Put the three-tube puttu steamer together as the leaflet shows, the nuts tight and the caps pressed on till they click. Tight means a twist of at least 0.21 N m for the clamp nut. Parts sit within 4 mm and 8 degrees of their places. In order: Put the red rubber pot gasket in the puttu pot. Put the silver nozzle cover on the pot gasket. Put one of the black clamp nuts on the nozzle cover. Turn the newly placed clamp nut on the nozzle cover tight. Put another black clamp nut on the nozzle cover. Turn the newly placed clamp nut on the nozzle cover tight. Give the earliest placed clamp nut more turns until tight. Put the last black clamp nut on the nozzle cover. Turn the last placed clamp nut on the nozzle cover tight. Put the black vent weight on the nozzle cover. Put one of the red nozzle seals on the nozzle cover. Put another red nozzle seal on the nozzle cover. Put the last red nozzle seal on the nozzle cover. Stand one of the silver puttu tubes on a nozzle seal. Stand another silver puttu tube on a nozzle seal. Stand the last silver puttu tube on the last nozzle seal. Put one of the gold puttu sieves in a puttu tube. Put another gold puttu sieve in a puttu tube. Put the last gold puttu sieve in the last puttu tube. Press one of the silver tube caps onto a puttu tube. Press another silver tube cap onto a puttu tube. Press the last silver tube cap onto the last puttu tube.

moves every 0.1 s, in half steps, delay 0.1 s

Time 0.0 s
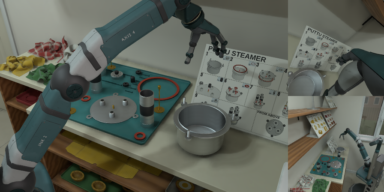C534 R543608463500600499590500543096t515488623i521606624m504606625e450602415

hold
B505500500
B518500500
B534500500
B545500500
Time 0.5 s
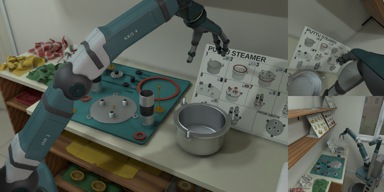C534 R547607464501600499590500543096t515488623i521606624m504606625e452601416

B546500500
B538500500
B523500500
hold
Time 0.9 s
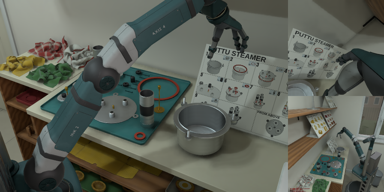C534 R564608472500600499590500543096t515488623i521606624m504606625e468602424

hold
hold
hold
hold
